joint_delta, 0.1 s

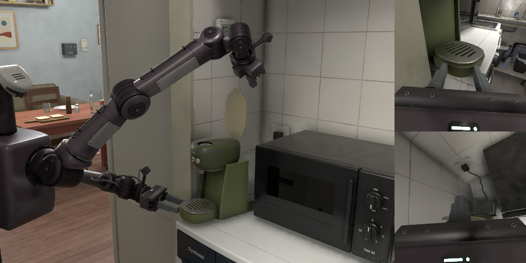R joints -21 142 -8 24 -28 85 -33, 523 -640 445, 72 8 -69, -33 -84 -43, 0. L joints 62 -17 -89 74 -5 -13 -118, 361 -448 33, 15 -97 -17, -99 -15 0, 49. Torso joints 560. Camera -661 -1122 588, 84 49 -23, 50 -86 -1

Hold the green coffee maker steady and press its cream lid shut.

R500489528546485443489500 L500494501489498502501499
